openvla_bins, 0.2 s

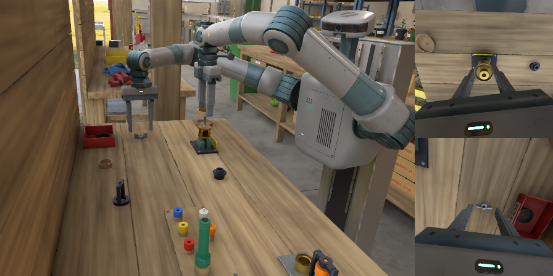R -262 -40 1305, -5 93 37, -93 9 -37, 68. L -7 -100 1214, -5 93 36, 43 35 -83, 55. Base. Camera 494, 5 -93 -36

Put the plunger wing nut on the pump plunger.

129 128 128 128 128 128 135 128 128 128 128 128 128 83 128 128 128
